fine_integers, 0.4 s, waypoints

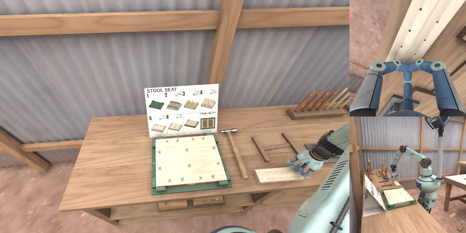R 312 -441 807, 0 0 -100, 100 -2 0, 0, tips 0 -5 132, 6 4 132, -6 4 132. Base. Head -5 48. Camera 48 203 1564, 67 -6 -74, -9 -100 0
31179,-44096,80687,22468,21950,-12,0,0,-475,13178,619,352,13154,-610,379,13221,0,0,0,-859,8386

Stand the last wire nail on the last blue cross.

31182,-44098,81097,22440,21962,-13,0,0,275,12629,-531,-197,12255,640,-371,12122,-1,-9,0,-860,8386
